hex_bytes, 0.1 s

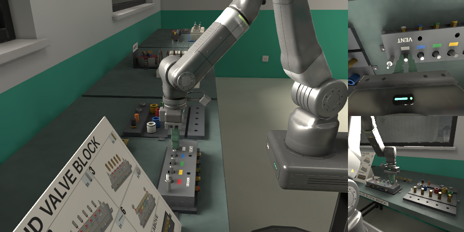R 1 435 800, 0 100 0, -10 0 -99, 11. Base. Camera 1316, 0 40 92, 100 1 0

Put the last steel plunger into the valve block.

8057FF8027FE7F7800C8F800800800
